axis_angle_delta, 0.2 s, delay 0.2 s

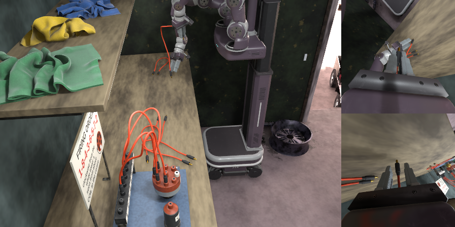R 432 -70 867, 33 61 -72, -66 70 29, 34. L 363 5 1146, -7 -31 -95, 84 50 -23, 13. Base. Camera 428 1784 1831, 2 -81 -58, -100 2 -6

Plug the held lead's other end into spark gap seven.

right position: 1.5 1.6 -1.4; rotation: 0.87 0.49 0.00 0.5
left position: 0.0 0.0 0.0; rotation: -0.94 -0.34 -0.06 0.1; gripper: 0.0
